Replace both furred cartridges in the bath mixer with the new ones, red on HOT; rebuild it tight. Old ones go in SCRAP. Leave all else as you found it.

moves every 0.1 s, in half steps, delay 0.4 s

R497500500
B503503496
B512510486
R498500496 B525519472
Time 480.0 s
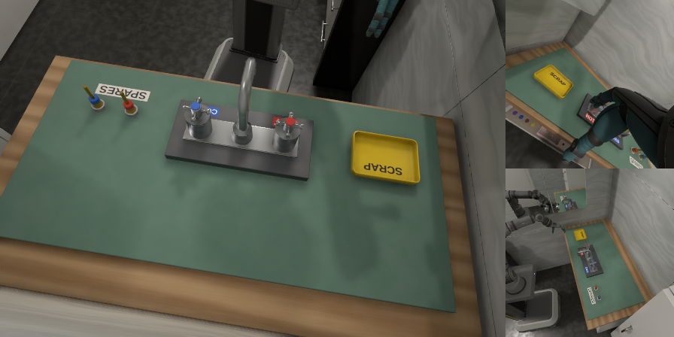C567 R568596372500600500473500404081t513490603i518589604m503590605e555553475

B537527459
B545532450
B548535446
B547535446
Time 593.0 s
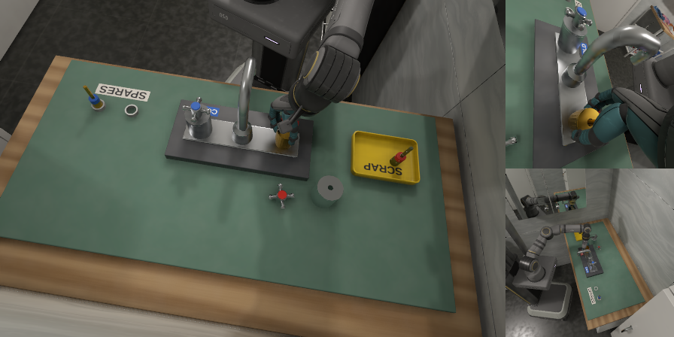C567 R526632326517594472450533580039t515513605i521564605m506566605e552575396

R495498496500364500500t498494500i500504500m500506500
R497498495500360500500t497495500i499505500
R498500493500358500500t498497500i499503500m500502500
R499500494499358502500t498500500m500499500
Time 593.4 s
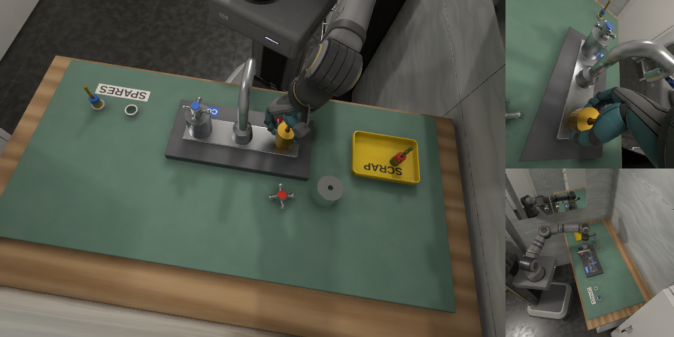C567 R527632326530594483419535547044t516511605i521568605m506569605e555572400

R499500494499358502500e471438520
R501498496499358502500
R504498495500360500500
R505498497500360500500
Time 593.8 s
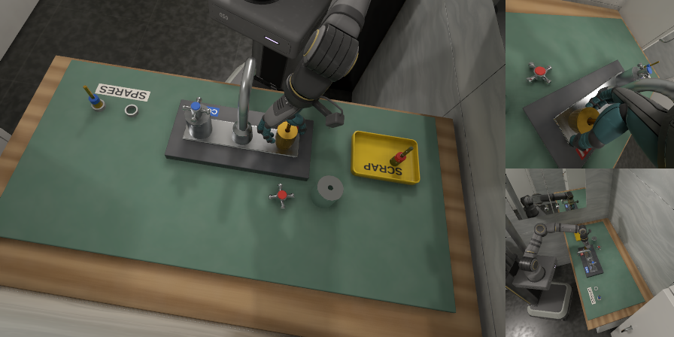C567 R527632325534594510410535475053t513507605i520572605m506572605e556565404

R505498497498358499500
R506496499498358499500e448472488
R504496501497358500500e467494483
R504498501497360500500e485512477
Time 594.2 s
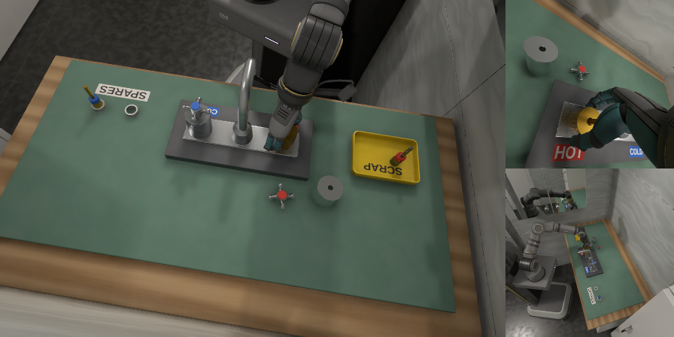C567 R527633325517594531455535418052t513507605i520572605m506572605e548555406

R503500503497370500500e493520474
R500498503500386500500
R500498503500422500500
R499498502500456500500
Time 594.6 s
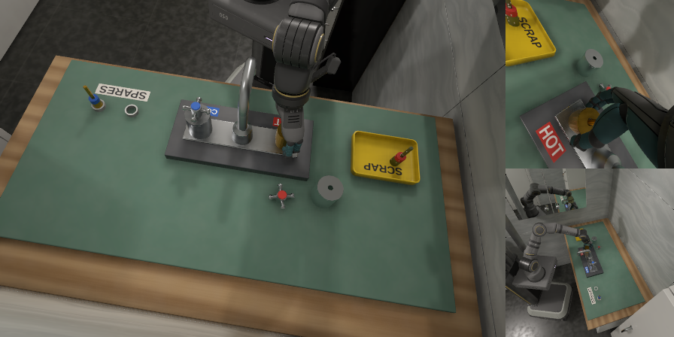C567 R527632325487594532536534413052t513507605i520572605m506572605e541553404

R499500502
hold
hold
hold
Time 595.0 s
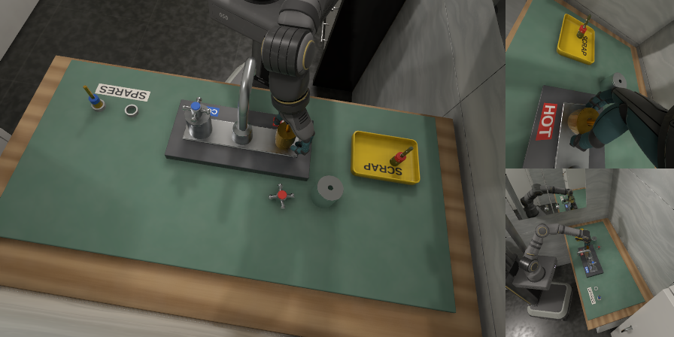C567 R527632325475594524568534435052t513507605i520572605m506572605e539555401

R497498500500504500500t500505500i500494500m500494500
R497498500500506500500t500510500i500489500m500489500
R497498500500508500500t500511500i500489500m500489500
R497498500501514498500t500502500i500499500m500499500
R494500501501544498500t501510498i499497499m500497498
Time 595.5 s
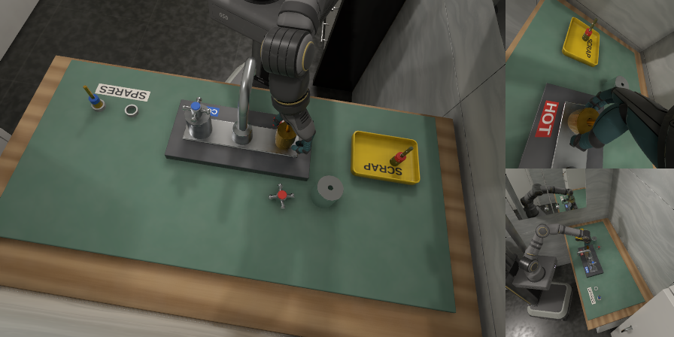C567 R527632325474594523569534437050t513508605i520570605m506570605e539555400

R493500499500578500500t502518497i499493499m499493498
R494500498500614500500t503519496i499491499m499491498
R493500499500638500500t505520496i499488498m499488498
R490498500500650500500t507520496
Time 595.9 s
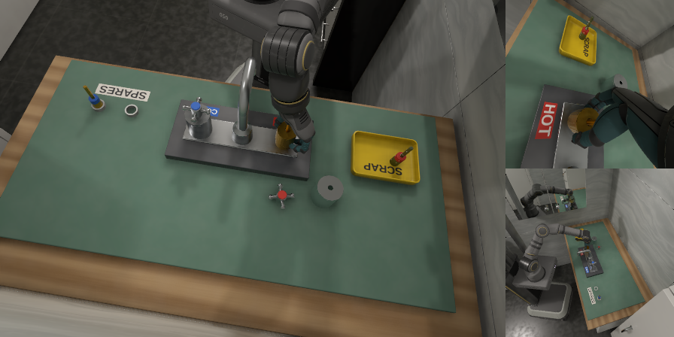C567 R527632325477594526563534430041t512512605i520566605m506566605e540555401

R487498500502656501500t508520496m499487497
R490498502502658501500t511520496
R493498505502660501500
R501498506502660501500t516519497i497488498m500491498
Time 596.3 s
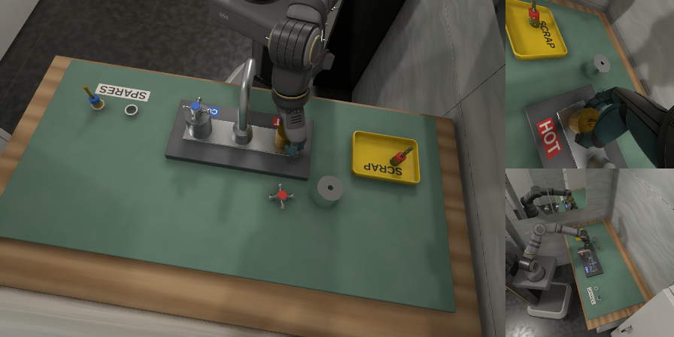C567 R527632325500594534505534406038t507515604i522564605m505566605e548557405

R498500506503658503500t517519496
R503500503502646501500
R506500499502628501500t512517497i498490498m500494498e497538475
R508500494503588500500t512519497i499488498m500492498
